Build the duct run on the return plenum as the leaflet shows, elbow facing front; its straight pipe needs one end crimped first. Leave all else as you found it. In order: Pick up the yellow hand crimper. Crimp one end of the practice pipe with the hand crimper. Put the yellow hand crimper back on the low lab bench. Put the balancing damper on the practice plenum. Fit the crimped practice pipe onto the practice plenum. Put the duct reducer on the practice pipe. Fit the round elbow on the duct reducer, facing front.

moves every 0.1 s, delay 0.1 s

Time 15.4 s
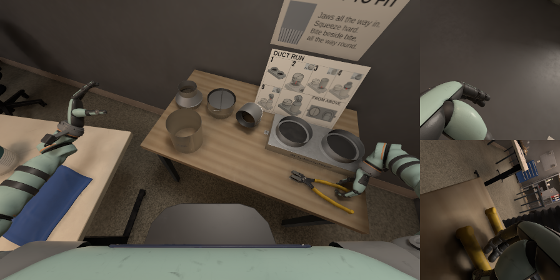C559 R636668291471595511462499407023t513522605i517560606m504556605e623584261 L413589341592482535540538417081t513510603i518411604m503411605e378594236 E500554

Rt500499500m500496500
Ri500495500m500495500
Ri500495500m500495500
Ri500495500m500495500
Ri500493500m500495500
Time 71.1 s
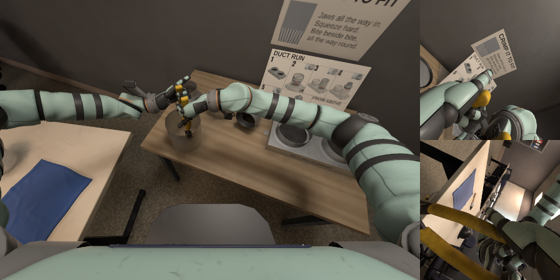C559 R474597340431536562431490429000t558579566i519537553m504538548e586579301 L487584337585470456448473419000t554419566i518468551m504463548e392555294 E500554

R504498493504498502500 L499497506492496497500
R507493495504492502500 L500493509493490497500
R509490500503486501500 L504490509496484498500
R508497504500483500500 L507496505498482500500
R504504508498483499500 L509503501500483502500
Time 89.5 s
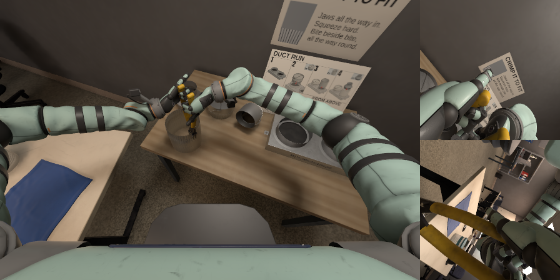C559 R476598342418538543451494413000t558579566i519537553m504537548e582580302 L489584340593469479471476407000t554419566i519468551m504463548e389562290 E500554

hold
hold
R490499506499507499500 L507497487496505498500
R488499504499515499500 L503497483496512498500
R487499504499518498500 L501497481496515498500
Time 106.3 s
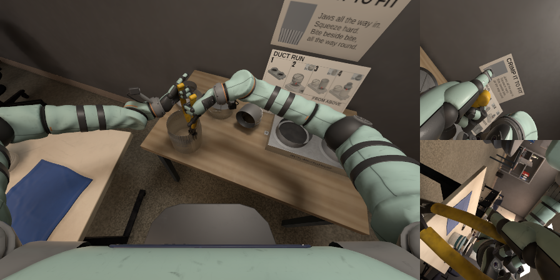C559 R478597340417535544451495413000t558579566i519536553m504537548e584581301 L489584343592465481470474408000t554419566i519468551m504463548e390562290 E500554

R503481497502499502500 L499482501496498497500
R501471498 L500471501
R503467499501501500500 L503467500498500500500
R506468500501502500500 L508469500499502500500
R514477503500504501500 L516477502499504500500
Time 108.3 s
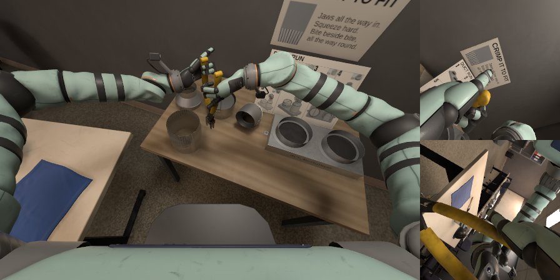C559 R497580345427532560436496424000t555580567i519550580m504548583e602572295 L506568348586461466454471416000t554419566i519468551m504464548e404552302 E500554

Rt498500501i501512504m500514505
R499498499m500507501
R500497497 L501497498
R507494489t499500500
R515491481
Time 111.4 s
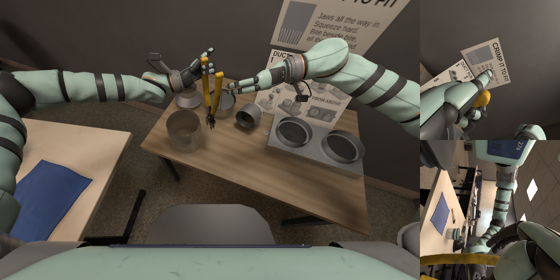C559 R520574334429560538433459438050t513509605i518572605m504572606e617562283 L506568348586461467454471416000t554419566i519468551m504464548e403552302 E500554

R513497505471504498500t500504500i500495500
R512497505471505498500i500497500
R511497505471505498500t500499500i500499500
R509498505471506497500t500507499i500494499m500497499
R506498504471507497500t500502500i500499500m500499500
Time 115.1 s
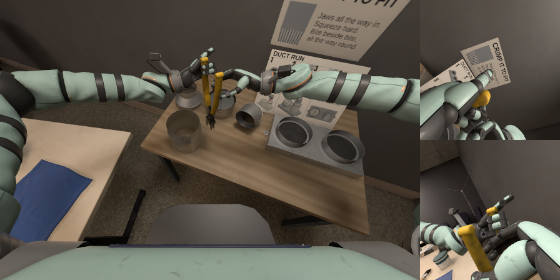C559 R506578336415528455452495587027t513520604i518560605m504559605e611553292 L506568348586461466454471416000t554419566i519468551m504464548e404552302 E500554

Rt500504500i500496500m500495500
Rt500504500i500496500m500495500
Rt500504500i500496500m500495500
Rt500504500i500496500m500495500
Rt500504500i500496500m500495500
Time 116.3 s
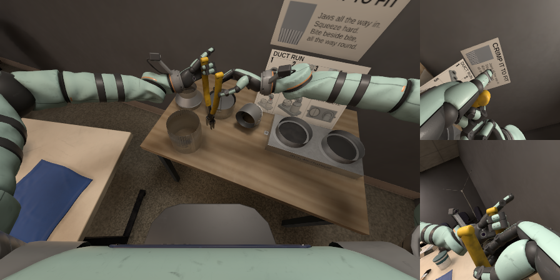C559 R506578336415528455452495587009t513527604i518548605m504548605e611553292 L506567348586461467454470416000t554419566i519468551m504464548e404552302 E500554

Ri498477487m500486493
hold
hold
Rt504536479
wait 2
Li500499499m500497498
Li500495516m500498516
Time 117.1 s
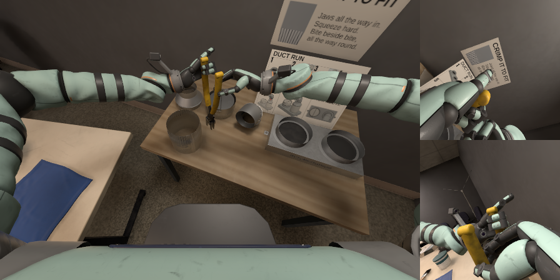C559 R506578336415528455452495587007t514528604i518548605m507547605e611553292 L506567348586461467454470416000t554419566i519468551m504464548e404552302 E500554

Ri498478488m497485492 Li500478532m500484537
Li501466533m500466543
Li501471519
Li501483508m500478510
Li500492502m500491502
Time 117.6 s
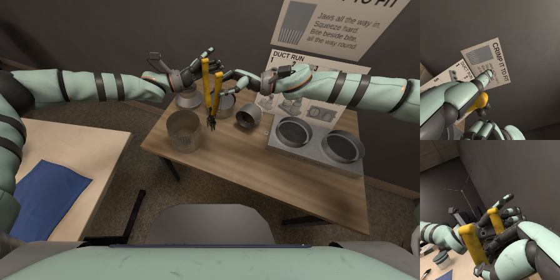C559 R506578336415528455452495587007t514528604i518547605m507547605e611553292 L506567348586461466454470416000t554419567i519438586m504435593e404552302 E500554

Lt500501501
L495502502i500498500
L485507508
L478510511
L475511510
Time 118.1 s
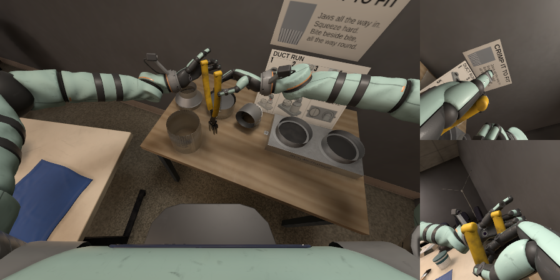C559 R506578336415528455452495587006t516528604i517548605m507546605e611553292 L502570350586461466454470416000t554420567i519433588m504430593e403552302 E500554

L473511509
L473510509
L480507506
L491502502
hold
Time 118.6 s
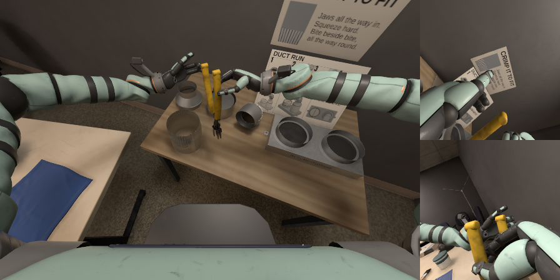C559 R506578336415528455452495587006t518528604i517548605m507545605e611553292 L490575355586461467454470416000t554420567i519433588m504430593e401552300 E500554

hold
R519506489502501500500t499535479 L487504502502499501500
R538515480504502499500 L475509505504498504500
R546517477505502499500 L477508502508496508500
R546517476505502498500 L484504498511495510500
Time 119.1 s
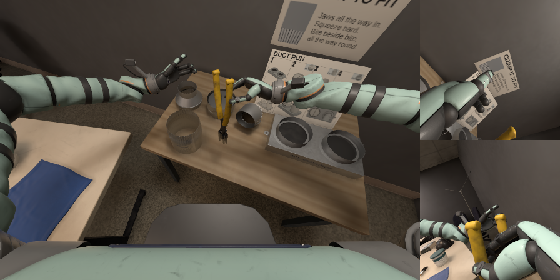C559 R517583331415530458454493588006t517528604i517548605m507545605e617554285 L483579357588466467457472414000t554420567i519433588m504430593e399552299 E500554

R545518476505502498500 L487502496512494511500
R545518477504502499500 L488502495513494512500
R545518477504502499500 L488502495513494513500
R545518477505501499500t499535480m498487491 L488501495512494512500
R545518477505501499500 L489501495512494512500
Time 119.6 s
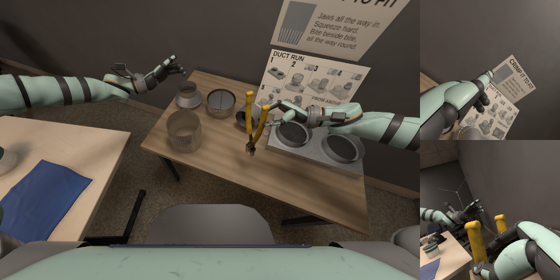C559 R541594319414536464458487590006t517529604i517548605m507545605e630554264 L476582356596494473473485405000t554420567i519433588m504430593e391549294 E500554

R545518477505502498500t498535480m499488492 L489502495512494512500
R544518477505502498500i499476487m501491495 L488502495512495512500
R543517478504502499500m502492496 L488502494513495512500
R540516479504502499500 L489502494513494512500
R539516480504501498500 L489502495512494512500
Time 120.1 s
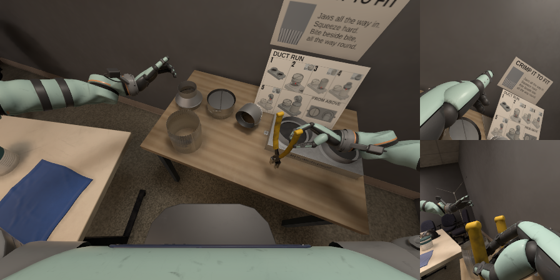C559 R566605308413541471461480590006t516529604i517549605m501545604e634549248 L470585354597522486485503401000t554420567i519433588m504430593e384547287 E500554

R538516480504501498500 L489502495512494512500
R535518481504501499500t498534480m502490494 L489503494512494512500
R525526485503500499500 L490503494513494511500
R514532489503497498500 L490502494513495511500
R504523490504491495500 L490503494512495512500
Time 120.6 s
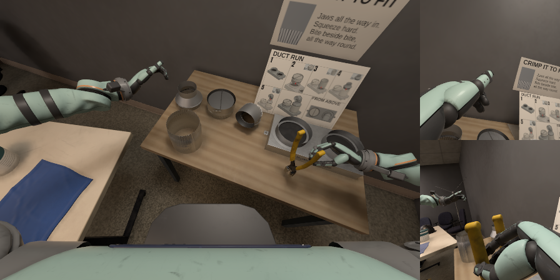C559 R583617300414545475461476589006t515529604i518549605m502546605e635550243 L465587353589544505493524403000t554420567i519433588m504430593e377554277 E500554

R497511489505485493500 L490503494512494512500
R494504488506483492500 L489503494512494511500
R494501487506483492500t498534481i498476487m503488493 L489503494513494511500e499535480
R495501487505483492500 L489503494513494511500
R495501488505483492500 L490503494513494512500
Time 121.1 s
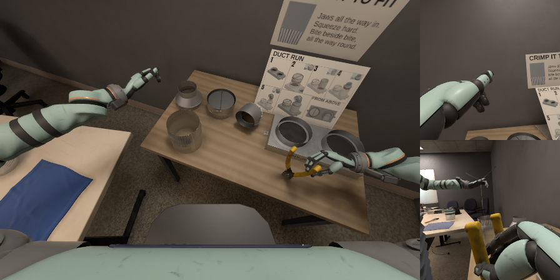C559 R582624293430558458436475572006t514529604i518549605m505547605e635554246 L459590351576560526496544411000t554420567i519433588m504430593e374570266 E500554

R496501488506482493500i498477488m498485491 L491503495513494512500
R497502487506482493500 L491504495512494511500
R498503486506483493500 L490504494512493511500
R500504486507483494500i498476487m502486492 L490504494513493512500
R503504487507483494500m503487493 L491504495513494512500
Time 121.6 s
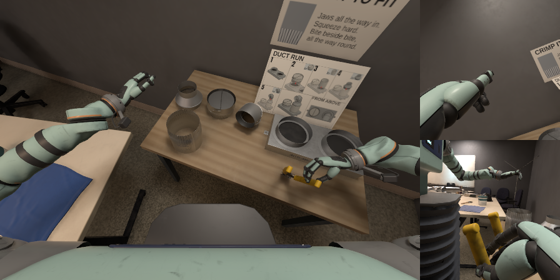C559 R582626286455571446413479545006t512529604i517549605m501547605e634553249 L453593349556566549493563423000t554420567i519433588m504429593e376583257 E500554

R505504487507482495500 L492505495512494512500
R507505486508482496500i498477488m502486492 L491505494512494512500
R509506485508483496500 L490504494512494512500
R511506485509483497500 L490505494513494512500
R512506486509483498500 L491505495512494511500
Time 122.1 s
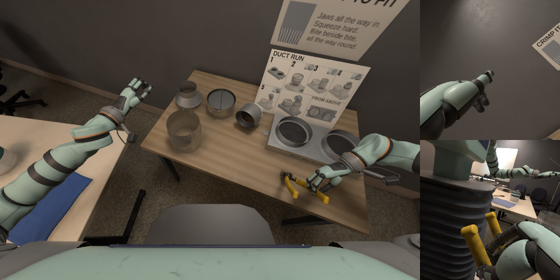C559 R586630278480582447402483512007t510529603i518549605m500548605e634552250 L447596347534563570485577438000t554420567i519433588m504429593e380595247 E500554

R514506488509483498500 L495502497507496507500
R516507489509482498500
R517508491509482499500
R518508493508483500500 L499499499
R520508494508483501500
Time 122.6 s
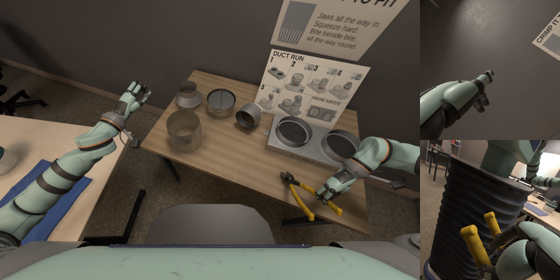C559 R596636273498591458404487477007t510529603i518549605m500548605e634550250 L445597347525559576481580444000t554420567i519433588m504429593e384600243 E500554

R521508495509483501500t503533482i498476487m504485492
R522509497509483501500
R523509500509483502500
R523510502508483503500i498477488m501483490
R523511504508483504500
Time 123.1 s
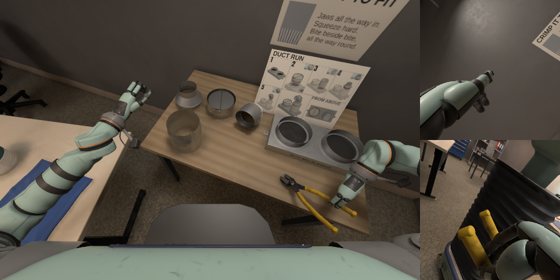C559 R608642273506597475417491446007t510529603i519548605m504549606e634551250 L445597346526559576481580444000t554420567i519433588m504429593e384600243 E500554

R522511507508482504500
R522511509507483504500
R522511511507483505500t505533483
R522512513507483506500
R522513515507483506500
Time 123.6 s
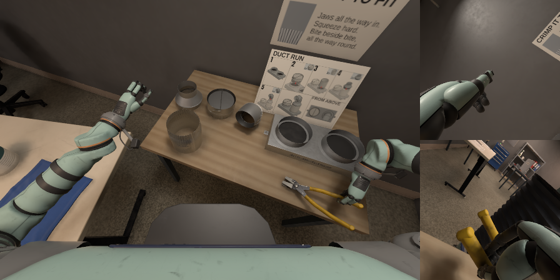C559 R621650279501600490439493421007t509529603i517548605m504549606e633555253 L445597346526559576481580444000t554420567i519433588m504429593e384600243 E500554

R522514516508484507500t506533482
R520517515508485508500
R518519515507487509500
R515520514507489510500
R513520513506492510500
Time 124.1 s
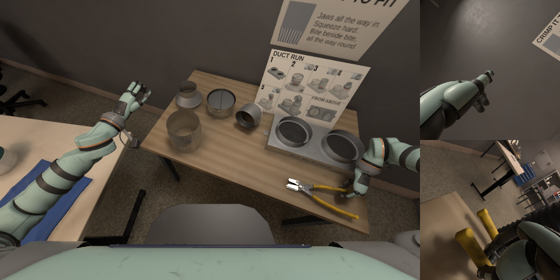C559 R632660288485599502464497407007t509529604i518548605m504549606e630565260 L445597346526559576481580444000t554420567i519433588m504429593e383600243 E500554

R511521511505493510500t507533482m500482489
R508519510505494510500
R504511506504497506500
hold
Rt507536480i499478488m500486494
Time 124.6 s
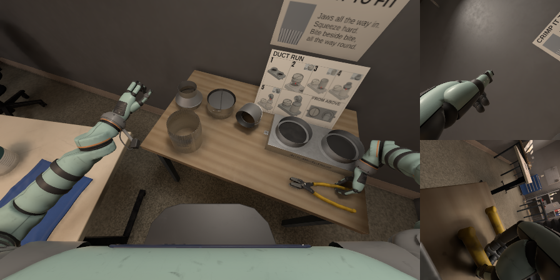C559 R636668293469595508474499404007t511529604i517547605m505548604e622579269 L445597347526559576481581444000t554420567i519433588m504429593e384600243 E500554

hold
hold
hold
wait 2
Rt507535480i499477487m496485492 L503498500
L503498501
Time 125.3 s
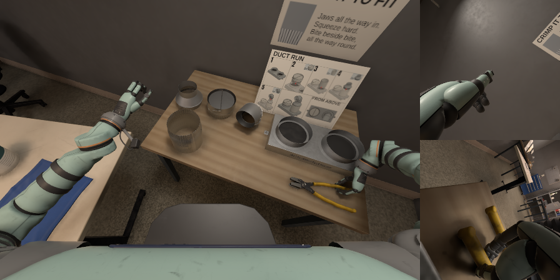C559 R636668293469595508474499404006t511529604i518548605m508548605e622579269 L445597347526559576481581444000t554420567i519433588m504429593e384600243 E500554

hold
hold
hold
R501500500500500500500
hold
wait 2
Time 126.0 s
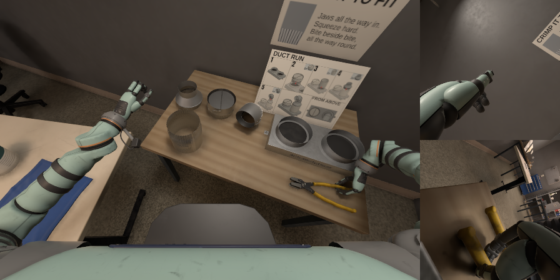C559 R636668293469595508474499404006t511529604i517548605m508548605e622579268 L445597347526559576481580444000t554420567i519433588m504429593e384600243 E500554

hold
R500499499500500500500
hold
hold
Ri499478488m497484491 L500499499
R499498499
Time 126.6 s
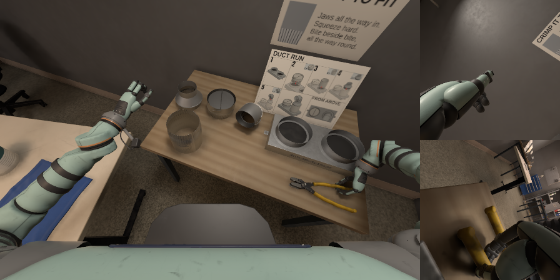C559 R636668292469595507474499404007t512529604i517547605m508548605e622579268 L445597347526559576481580444000t554420567i519433588m504429593e384600243 E500554

hold
Rt508536479m501486493
hold
R499498499t508534482i499480490m502488494
Rt503516494i500491496m502494497
Rt500499500i499500500m501500500
Ri499501500m501501500
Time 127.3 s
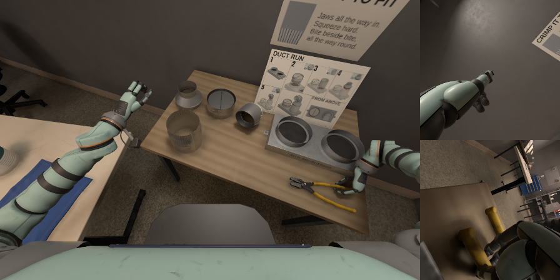C559 R636668292469595507474499403007t511528604i518548605m501548605e622579268 L445597347526559576481580444000t554420567i519433588m504429593e384601243 E500554

Rt500499500i500502500m500502500
Rt500499500i500502500m500502500
Rt500497500i500504500m499504500
Rt501492500i500509500m500509500
Rt502493500m501508500
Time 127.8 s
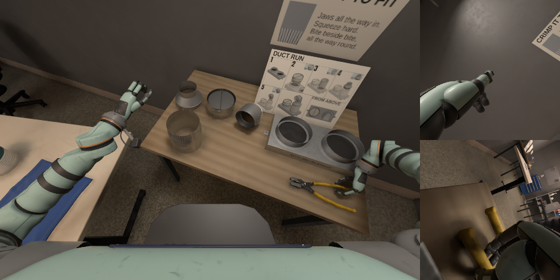C559 R636668292469595507474499404016t510524604i517552605m501552605e622579268 L445597347526559576481580444000t554420567i519433588m504429593e384601243 E500554

Rt502496500i501506500m502506500
hold
hold
R500498499i500501500
R503487499t501497500i500503500m500503500
R508471499501500499500
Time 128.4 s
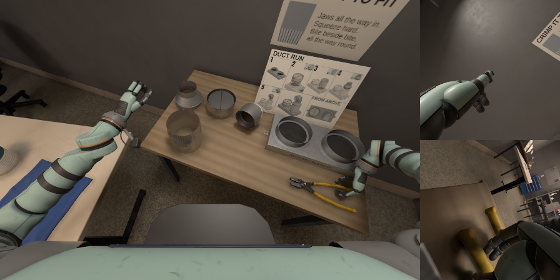C559 R636668292469595507474499404029t512519604i518560605m503560605e622579268 L445597347526559576481580444000t554420567i519433588m504429593e384601243 E500554

R504461502505503501500
R496458507509507503500t500499500
R485467514514513506500t500494500i500506500m500506500
R474479521519517508500t500489500i500512500m500511500
R468485525520520509500t500484500i500516500m500516500
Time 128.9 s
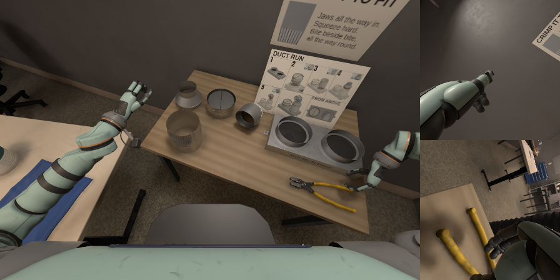C559 R635651297468592523463510407036t513515604i518563605m503564606e631562258 L445597347526559576481581444000t554420567i519433588m504429593e384601243 E500554

R466485527520522510500t500482500i500518500m500518500
R466486527518523510500t500483499i500516499m500517500
R467487526516525511500
R468487526513526513500
R468487525510526514500
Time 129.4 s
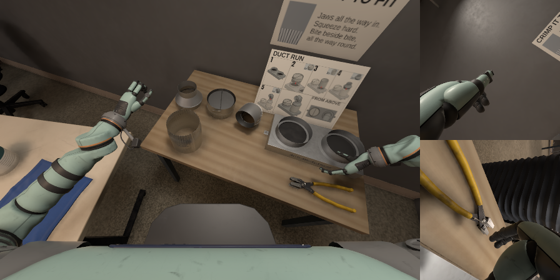C559 R617643313473572564428528437081t513491604i518588604m503588606e634557246 L445597347526559576481580444000t554420567i519433588m504429593e384601243 E500554

R468488525507526514500
R469488525505527514500
R470488525503527515500
R470488525500527516500
R470487525498527516500
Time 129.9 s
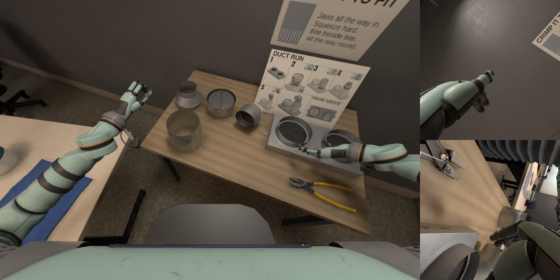C559 R601637327493559580402511483081t513490603i518589604m503590606e634561242 L445597347526559576481580444000t554420567i519433588m504429593e384601243 E500554

R470487525496526516500
R471487525494525516500
R471487526493524517500
R471486526491524517500
R471486526488523516500
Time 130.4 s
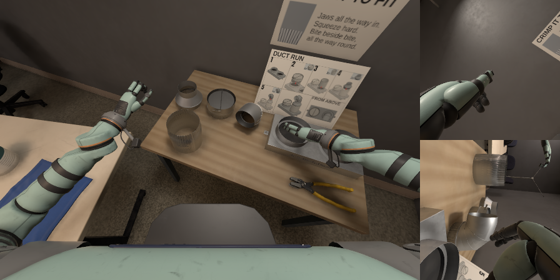C559 R586631341511567573406482531081t513490603i518589604m503590606e632569246 L445597347525559576481580444000t554420567i519433588m504429593e384601243 E500554

R471486526487522515500
R471486527486522515500e486511535
R471486528484521514500e482509539
R471485528482520513500e479504544
R471485528480519512500e475500546
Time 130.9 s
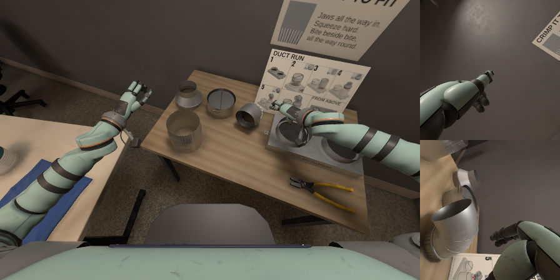C559 R571625356515587546436473572081t513490603i518589604m503590606e625574265 L445597347525559576481580444000t554420567i519433588m504429593e384601243 E500554

R471486528479518512500
R471485528479517512500
R472485528479517512500
R480489519486512508500
R492494506495504503500
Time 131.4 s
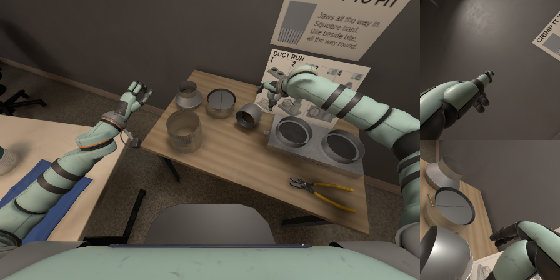C559 R555619370502600505469496595081t513490603i518589604m503590606e609572289 L445597347525559576481580444000t554420567i519433588m504429593e384601243 E500554

hold
R502498498
hold
R500499500500500500500
B502501501
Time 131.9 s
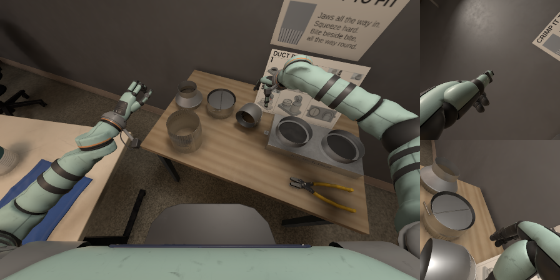C559 R553617372499600500472500596081t513490603i518589604m503590606e606571292 L445597347526559576481581444000t554420567i519433588m504429593e384600243 E500554

B510506508
B523514518
B535521526
B542525532
B543526533
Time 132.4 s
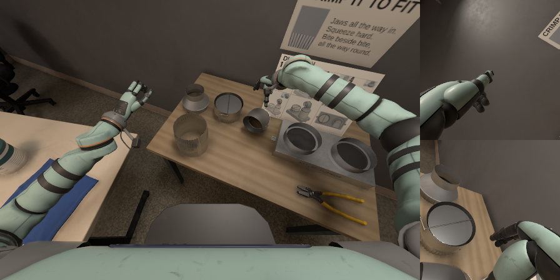C559 R552617373499600501472499596081t513490603i518589604m503590606e604571295 L445596348525559577480581444000t554420567i519433588m504429593e382601246 E500555

B538524530
B528518522
B515509512
hold
hold
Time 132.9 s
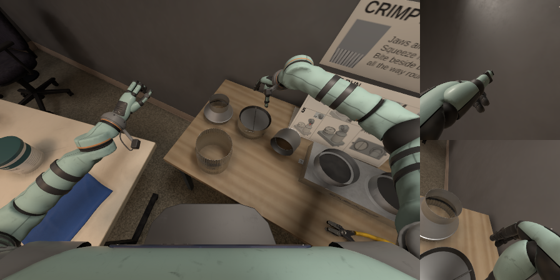C560 R554618370500600500472500596081t513490603i518589604m503590606e609571289 L446597345526560576481580444000t554420567i519433588m504429593e386600239 E500554

hold
hold
hold
hold
hold
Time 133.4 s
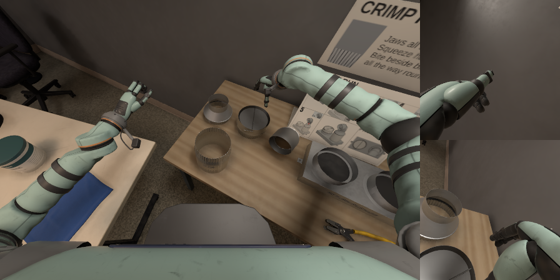C559 R553618372499600500472500596081t513490603i518589604m503590606e606571292 L445597347526559576481580444000t554420567i519433588m504429593e384600243 E500554

hold
hold
hold
Rt500498499i500502499m500501499
Rt500493497i500509496m500505497
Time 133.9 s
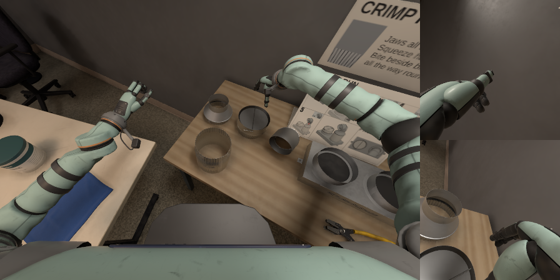C559 R553617372499600500472500596081t513490603i518589604m503590606e606571292 L445597347526559576481581444000t554420567i519433588m504429593e384601243 E500554

Rt500486492i500515491m500512493
Rt499483489i500517489m500514491
Rt499486489i500514488m500515489
Rt500492493i500508492m500511491
Rt500496496i500505494
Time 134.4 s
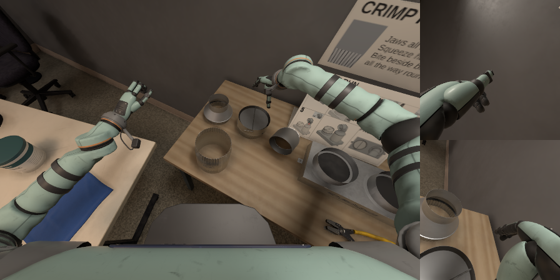C559 R553617372499600500472500596081t512473593i518605596m503604596e606571292 L445597347526559576481581444000t554420567i519433588m504429593e384601243 E500554

hold
Rt501500500i500498501m501499501
R500506498t500507505i500492506m501493506
R501516498t500511508i500488509m500488509
R501521498t500511508i500489508m500488509
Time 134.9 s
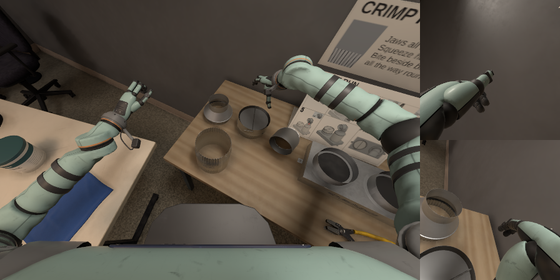C559 R553619372499600500472500596081t513470591i518607592m504609593e606572292 L445597347526559576481580444000t554420567i519433588m504429593e384600243 E500554

R502523498i500495503m500495503
R502523499500499500500t500504503i500496503m500495503
R501523498t500503502
R501523498t500499500i500495502m500496502
R502522498501500499500t500494496i500499500m500499500
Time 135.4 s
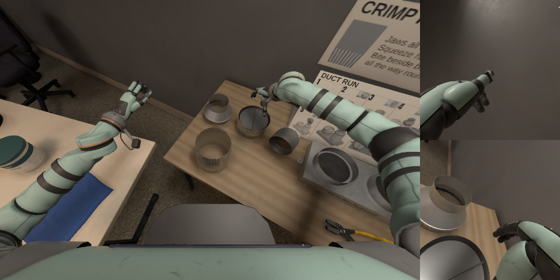C559 R553632372499600500471500596081t513482600i518596601m504597601e604578290 L445597347526559576481580444000t554420567i519433588m504429593e384600243 E500554

R501522498t500499499
R501521499t500507502i500496501m500498500
R501521499t500521507i500487504m500493502
R500519499t501532506i499478505m500488502
R500512498t500493497i500506498m500503500
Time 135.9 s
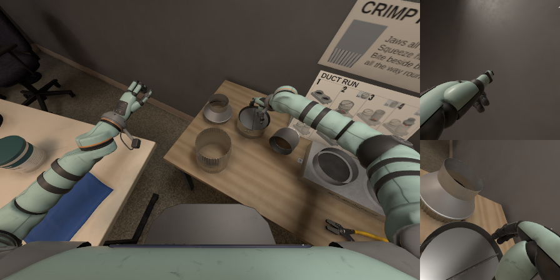C559 R554645372500600500471500596081t513488601i518589603m504593602e601584289 L445597347526559576481580444000t554420567i519433588m504429593e384600243 E500554

R500504498t500486496i500511497m500505500
Ri501515496m500508499
hold
Rm500502499
hold
